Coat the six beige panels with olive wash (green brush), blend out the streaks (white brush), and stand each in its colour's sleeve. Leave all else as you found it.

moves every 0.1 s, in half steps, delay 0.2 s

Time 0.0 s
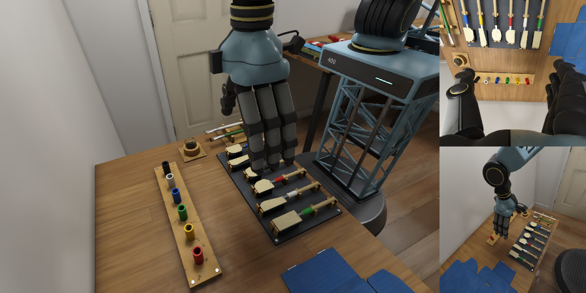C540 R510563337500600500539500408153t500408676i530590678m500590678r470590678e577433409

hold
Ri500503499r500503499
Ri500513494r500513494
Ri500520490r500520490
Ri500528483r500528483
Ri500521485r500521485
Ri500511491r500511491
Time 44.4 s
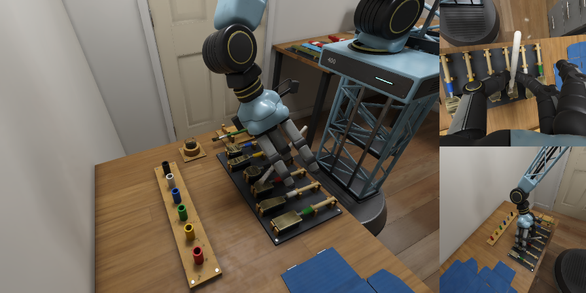C540 R536595355547588490518480404004t500485675i530595676m500512678r470595676e546449426

R486482535
R479496548e504494520
R482512540
R486522523
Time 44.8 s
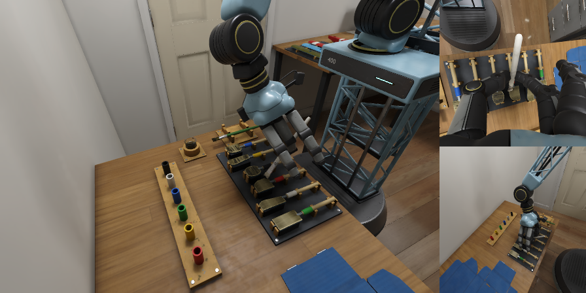C540 R538592360547588490518480404004t500485675i530595676m500512678r470595676e549445430

R483516501
R475506487
R467502486
R465502492
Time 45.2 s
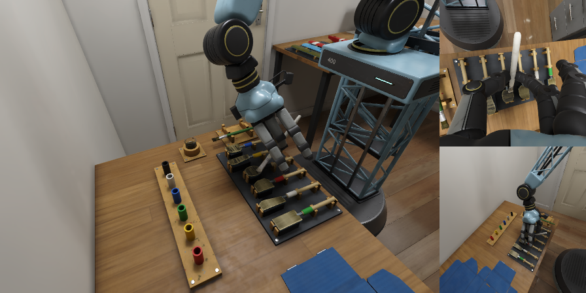C540 R534595365547588490518480404004t500485675i530595676m500512678r470595676e547447431

R476500502
R490500509
R510500514
R526500515
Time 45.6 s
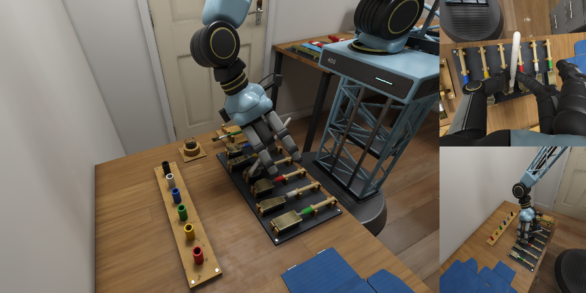C540 R528595363547588491518480404004t500485675i530595676m500512678r470595676e545450431

R535500514
R533500514
R516500514
R499500515
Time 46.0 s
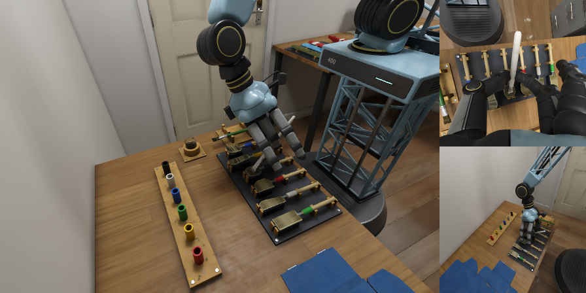C540 R532595366547588491518480404004t500485675i530595676m500512678r470595676e547447432

R481500506
R470500496
R465500486
R470498481
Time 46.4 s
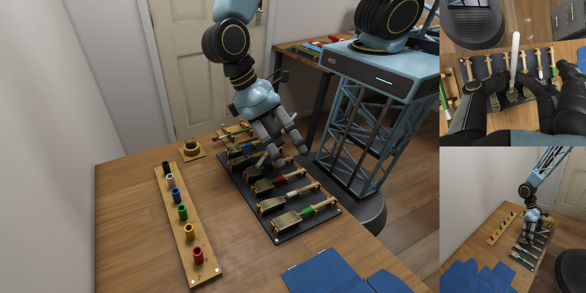C540 R533595369547588490518480404004t500485675i530595676m500512678r470595676e547447434

R479488493
R489480507
R496482511
hold
